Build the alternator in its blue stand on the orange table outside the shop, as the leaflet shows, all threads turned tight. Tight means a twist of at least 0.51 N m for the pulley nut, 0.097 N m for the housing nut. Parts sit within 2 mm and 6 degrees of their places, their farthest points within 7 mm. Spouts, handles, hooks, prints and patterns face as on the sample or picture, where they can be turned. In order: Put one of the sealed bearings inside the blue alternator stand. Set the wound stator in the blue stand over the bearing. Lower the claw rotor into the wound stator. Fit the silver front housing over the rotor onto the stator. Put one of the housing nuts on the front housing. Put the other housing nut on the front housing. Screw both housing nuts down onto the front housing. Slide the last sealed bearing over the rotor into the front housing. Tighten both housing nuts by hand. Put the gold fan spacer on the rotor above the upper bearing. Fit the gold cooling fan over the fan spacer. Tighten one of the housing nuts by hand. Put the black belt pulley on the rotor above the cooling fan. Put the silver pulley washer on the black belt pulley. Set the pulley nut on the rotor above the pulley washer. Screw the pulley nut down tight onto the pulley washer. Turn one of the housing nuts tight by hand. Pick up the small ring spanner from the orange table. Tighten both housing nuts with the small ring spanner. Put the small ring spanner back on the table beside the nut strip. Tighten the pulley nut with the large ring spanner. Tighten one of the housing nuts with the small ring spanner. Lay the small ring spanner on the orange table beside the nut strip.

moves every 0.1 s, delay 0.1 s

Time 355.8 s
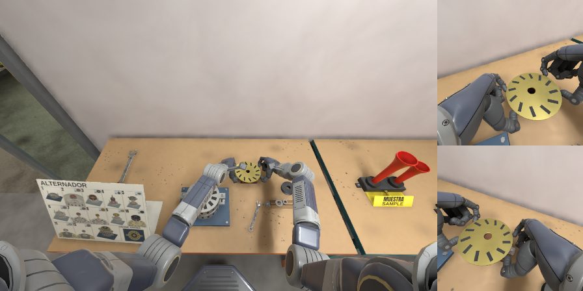C550 R550684360456590499498500600030t515516607i516578607m507543574r490540566l479539559e556633260 L522684360544590500501500400030t516484607i516422607m507457574r490460566l478461560e463630264 E500550

Lt502500499
Li500501500
hold
hold
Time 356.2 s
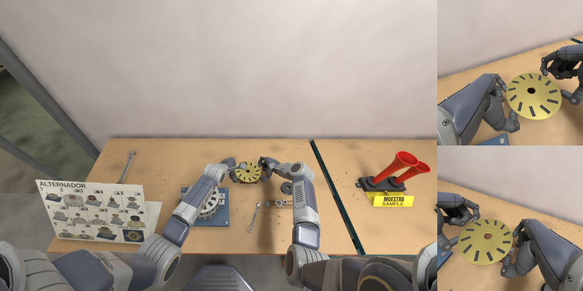C550 R550684360456590499498500600030t515516607i516578607m507543574r490540566l479539559e556633259 L522684359544590500501499400029t515484607i516422608m507457574r490460566l478461560e462630264 E500550

Ri500499501 Lt503501500
hold
R496489499501501500500 L504488498501500500500
R496475499503501499500 L503475498503500500500i501502500
R495466498503500499500 L503465497504500499500
